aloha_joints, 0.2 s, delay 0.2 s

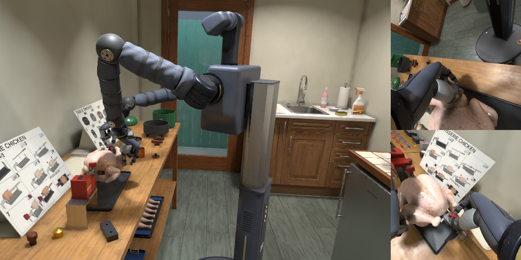R joints 77 -3 -92 62 84 -43 17, 544 209 175, -21 16 -97, 61 79 0, 0, tips 16 38 124, 16 56 125, 7 45 63, -10 43 56, -22 42 51. L joints -55 143 9 117 -12 16 58, 400 245 130, 22 14 -96, 28 94 20, 8, tips 18 -31 124, 15 -65 126, 6 -44 74, -10 -40 66, -21 -39 60. Torso joints 826. Base. Camera -394 1115 613, 45 -85 -27, -88 -48 4
[-0.956, 2.503, 0.153, 2.047, -0.209, 0.275, 1.004, 0.08, 0.018, -0.031, 0.124, 0.015, -0.065, 0.126, 0.006, -0.044, 0.074, -0.010, -0.040, 0.066, -0.021, -0.039, 0.060, 1.346, -0.060, -1.613, 1.075, 1.471, -0.756, 0.289, 0.00, 0.016, 0.038, 0.124, 0.016, 0.056, 0.125, 0.007, 0.045, 0.063, -0.010, 0.043, 0.056, -0.022, 0.042, 0.051, 0.826, 0.000, 0.000, 0.000]

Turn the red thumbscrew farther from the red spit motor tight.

[-0.956, 2.506, 0.152, 2.062, -0.210, 0.257, 1.003, 0.19, 0.008, -0.021, 0.125, 0.015, -0.066, 0.126, 0.006, -0.044, 0.074, -0.010, -0.040, 0.065, -0.021, -0.039, 0.060, 1.346, -0.064, -1.611, 1.068, 1.474, -0.756, 0.283, 0.00, 0.016, 0.050, 0.120, 0.018, 0.044, 0.121, 0.007, 0.045, 0.063, -0.010, 0.043, 0.056, -0.022, 0.042, 0.051, 0.826, 0.000, 0.000, 0.000]
